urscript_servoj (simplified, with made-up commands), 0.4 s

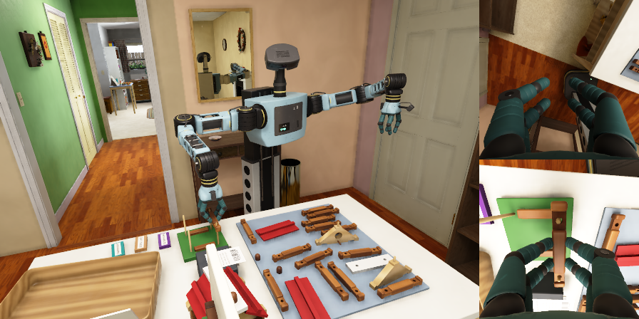R joints 87 115 -99 107 88 -78 -81, 275 -564 106, 1 0 -100, 28 96 0, 13, tips 19 -14 130, 19 15 131, -19 15 131, -19 -14 130. L joints 102 60 -81 99 -81 108 -49, 465 295 302, 0 0 -100, 0 -100 0, 27, tips 19 22 131, 19 -22 131, -19 -22 131, -19 22 131. Torso joints 700. Base. Camera 1081 -997 674, -76 54 -36, 59 80 -5
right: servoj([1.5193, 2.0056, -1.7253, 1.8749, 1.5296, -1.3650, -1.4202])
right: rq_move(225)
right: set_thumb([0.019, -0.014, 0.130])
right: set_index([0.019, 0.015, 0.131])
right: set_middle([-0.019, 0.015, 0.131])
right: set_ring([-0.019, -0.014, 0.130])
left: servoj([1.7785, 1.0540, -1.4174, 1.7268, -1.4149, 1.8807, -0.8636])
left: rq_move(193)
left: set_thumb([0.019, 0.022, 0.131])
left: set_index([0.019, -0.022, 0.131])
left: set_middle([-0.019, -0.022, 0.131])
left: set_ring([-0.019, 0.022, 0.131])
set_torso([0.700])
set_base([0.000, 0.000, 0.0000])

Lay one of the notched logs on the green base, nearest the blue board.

right: servoj([1.4604, 1.9414, -1.8638, 1.8163, 1.5092, -1.1681, -1.4104])
right: rq_move(255)
right: set_thumb([0.019, 0.013, 0.114])
right: set_index([0.019, -0.029, 0.095])
right: set_middle([-0.019, -0.029, 0.096])
right: set_ring([-0.019, 0.028, 0.097])
left: servoj([1.7819, 1.0521, -1.4157, 1.7238, -1.4128, 1.8853, -0.8637])
left: rq_move(194)
set_torso([0.698])
